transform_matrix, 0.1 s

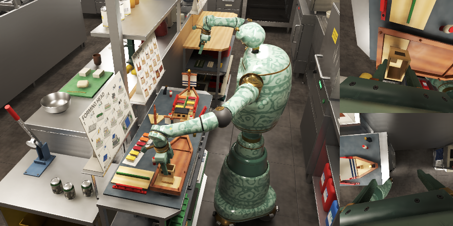R 427 -400 1179, 25 4 -97, 18 -98 0, 110. L 387 654 1012, -17 0 -99, 0 -100 0, 45. Base. Camera 76 1694 2081, 22 -79 -57, -97 -26 -2
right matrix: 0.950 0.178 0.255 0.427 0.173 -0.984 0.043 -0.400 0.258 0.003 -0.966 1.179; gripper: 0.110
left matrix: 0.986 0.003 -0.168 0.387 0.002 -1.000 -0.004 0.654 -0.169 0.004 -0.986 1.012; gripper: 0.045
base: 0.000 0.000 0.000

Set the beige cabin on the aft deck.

right matrix: 0.951 0.178 0.254 0.428 0.173 -0.984 0.043 -0.400 0.258 0.003 -0.966 1.178
left matrix: 0.985 0.003 -0.172 0.383 0.003 -1.000 -0.001 0.665 -0.172 0.001 -0.985 0.999; gripper: 0.035
